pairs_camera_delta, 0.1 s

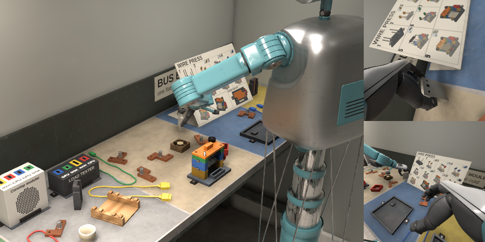R 477 -174 2201, -28 96 -10, -88 -22 42, 72, tips 15 3 124, 24 90 126, 7 90 125. L -4 -13 2168, -43 73 52, 21 65 -73, 39, tips 15 -9 125, 15 -84 125, 6 -44 74. Base. Camera 1002, 1 -90 -44

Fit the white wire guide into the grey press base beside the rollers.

R: grip=+1 thumb thumb_x=+0 thumb_y=+0 thumb_z=+0 index index_x=+0 index_y=+1 index_z=+0 middle middle_x=+0 middle_y=+0 middle_z=+0 | L: position x=+0 y=+0 z=+0 grip=-17 thumb thumb_x=+1 thumb_y=-18 thumb_z=-2 index index_x=+1 index_y=+18 index_z=-2 middle middle_x=+0 middle_y=+0 middle_z=-3
